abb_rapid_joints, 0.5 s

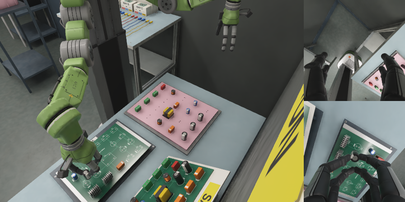R joints 40 6 49 45 136 125 -116, 456 -504 74, 0 1 -100, -85 -53 0, 14, tips 18 -13 145, 18 17 145, -18 4 145, -18 -5 145. L joints 14 -17 78 57 106 164 -138, 472 293 192, 0 0 -100, 64 -77 0, 126, tips 18 74 147, 18 -74 147, -18 -74 147, -18 74 147. Torso joints 821. Base. Camera 829 -576 682, -49 50 -71, 73 68 -3
T_ROB_R: MoveAbsJ [39.5,6.5,48.9,44.8,136.5,125.2,-115.7], vmax, fine, tool0;
T_ROB_R: g_MoveTo 14.5;
T_ROB_R: Set_thumb [18.0,-13.4,145.1];
T_ROB_R: Set_index [18.4,17.1,145.5];
T_ROB_R: Set_middle [-18.4,4.1,145.2];
T_ROB_R: Set_ring [-18.4,-4.8,144.8];
T_ROB_L: MoveAbsJ [14.0,-17.0,78.3,57.0,105.8,164.1,-138.3], vmax, fine, tool0;
T_ROB_L: g_MoveTo 126.1;
T_ROB_L: Set_thumb [18.4,74.0,146.6];
T_ROB_L: Set_index [18.4,-74.1,146.5];
T_ROB_L: Set_middle [-18.4,-74.1,146.5];
T_ROB_L: Set_ring [-18.4,74.1,146.5];
Set_torso [820.8];
Set_base [0.0,0.0,0.0];

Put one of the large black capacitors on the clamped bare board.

T_ROB_R: MoveAbsJ [41.3,10.0,43.0,43.0,140.1,118.3,-114.6], vmax, fine, tool0;
T_ROB_R: g_MoveTo 0.0;
T_ROB_R: Set_thumb [18.1,17.5,126.2];
T_ROB_R: Set_index [18.4,-28.0,115.5];
T_ROB_R: Set_middle [-18.4,-37.3,109.6];
T_ROB_R: Set_ring [-18.4,36.1,111.7];
T_ROB_L: MoveAbsJ [14.0,-17.0,78.4,56.9,105.7,164.1,-138.3], vmax, fine, tool0;
